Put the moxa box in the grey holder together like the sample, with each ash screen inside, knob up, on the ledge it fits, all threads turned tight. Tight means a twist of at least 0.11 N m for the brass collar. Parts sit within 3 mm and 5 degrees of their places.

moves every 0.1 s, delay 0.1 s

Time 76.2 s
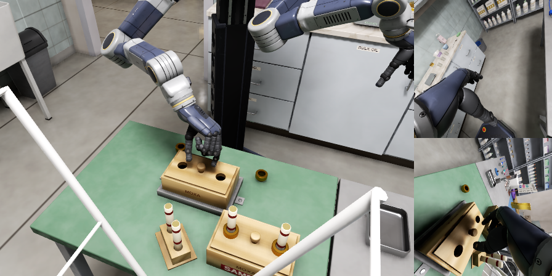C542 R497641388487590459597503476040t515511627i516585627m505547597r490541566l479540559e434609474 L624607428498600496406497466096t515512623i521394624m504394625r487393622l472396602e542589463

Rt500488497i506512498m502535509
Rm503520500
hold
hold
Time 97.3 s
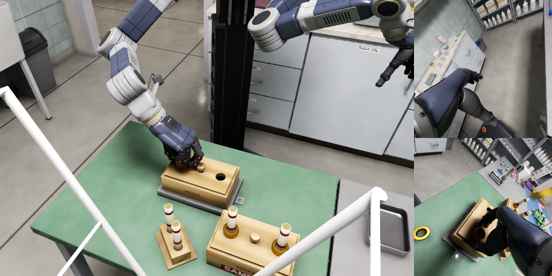C542 R484646393499600500599501483041t515519624i523575625m507575625r491540566l479539560e433604466 L624607428498600496406497466096t515512623i521394624m504394625r487393622l472396602e542589463

R501499501500451499500
R501502501500462500500
R502506501500475500500t500503500i500498500m500497500
R501505501500487500500t500504500i500496500m500495500
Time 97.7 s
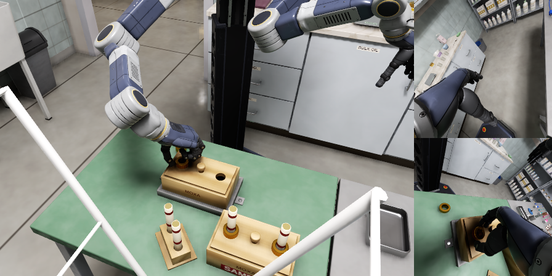C542 R484647393500600500585500553041t515519624i523575625m507575625r491540566l479539560e442593447 L624607428498600496406497466096t515512623i521394624m504394625r487393622l472396602e542589463

R500502502
R500501502t500503500i500496500m500495500
Rt500503500i500496500m500495500
Rt500503500m500495500
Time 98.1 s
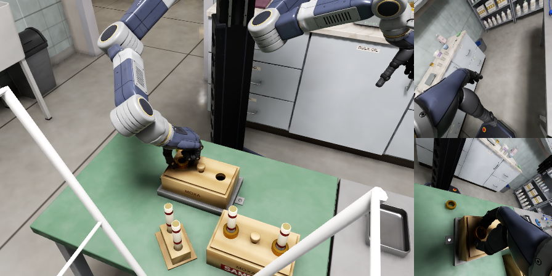C542 R484648393500600500581500559033t515523624i523571625m506570625r491540566l479539560e442593446 L624607428498600496406497466096t515512623i521394624m504394625r487393622l472396602e542589463

Rt500503500i500496500m500498500
Rt500499500i500501500
R500499501500507501500t500507499i500498500m500496499r500500499l500500499
R500500501500516501500t501514497i499495499m499493498r500500497l501500497
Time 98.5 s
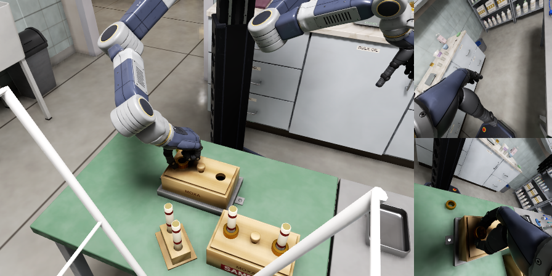C542 R484648393500600500583500555030t515524624i524569625m507567626r491540566l478539560e442593447 L624607428498600496406497466096t515512623i521394624m504394625r487393622l472396602e542589463

R500500501499530500500t501517496i499492498m499492497e484514524
R501500501499543500500t502517496i499491498m499490497r500500497
R501499502499549500500t502518495m500490496r499500497l501500498e483525543
R501499501500550500500t502519495i499490498l500500498
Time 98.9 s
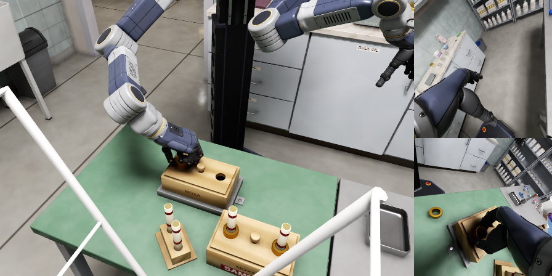C542 R484648393499600500600501501026t515526624i524567625m506566625r490540562l479539557e434602462 L624607428498600496406497466096t515512623i521394624m504394625r487393622l472396602e542589463

R501500501500550499500r500500497l500500498
R501499501499551500500r500500497l500500498
R501499502500551500500l500501498e508523535
R501500501500550500500r500501497l500501498
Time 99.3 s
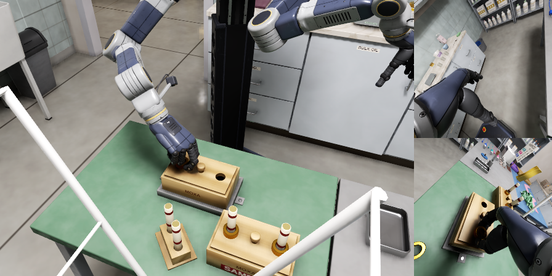C542 R484648393499600500573501432026t514525624i524567625m506566625r490540559l479540554e435613479 L624607428498600496406497466096t515512623i521394624m504394625r487393622l472396602e542589462

R501499501500550500500
R501499501499550500500l500501498
R502499501500550500500
R502500501500551501500t503520494r499501499
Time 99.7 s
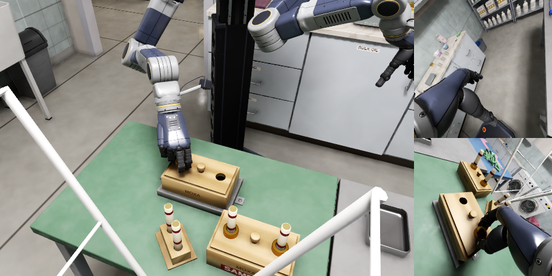C542 R484648393500600500516500401026t514525624i524567625m506566625r490541557l478541552e444621485 L624607428498600496406497466096t515512623i521394624m504394625r487393622l472396602e542589462

R501500502500551501500e523505479
R501500502500551501500
R501500501501551501500t504519495i498491497r500502499l500501499
R501499501501549501500t503516496i498493498m500492498r500501499e518489457
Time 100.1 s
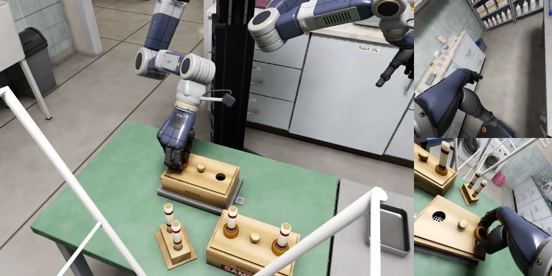C542 R484648393500600500436500423026t514526624i524567625m506566625r490542556l478541551e457624474 L624607428498600496406497466096t515512623i521394624m504394625r487393622l472396602e542589462

R502499501500538501500t501506499i499497499m500497499l501500500
R502499501500525501500t500499500i501500500m500501500r500499501l500499501
R501499502501513500500t500498500i501502500m500502500r500499501
Rt500497500i500503500m500503500
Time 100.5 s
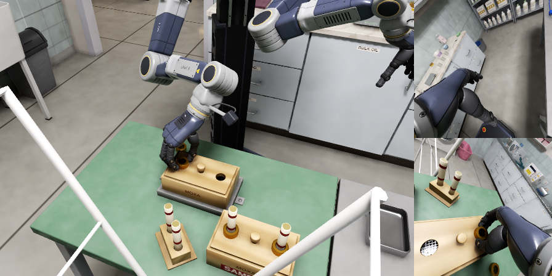C542 R484648393500600499410500456030t514524624i524568625m506568626r490542557l478541551e462621465 L624607428498600496406497466096t515512623i521394624m504394625r487393622l472396602e542589463

R501499501501501501500t501496500i500504500m500504500
R501499501501499501500t501495500i500506500m500506499r500500503l501499502
R501495502501493500500i500505500r500499504l501498503
R500491502500484500500m500503500r500499503l501499505
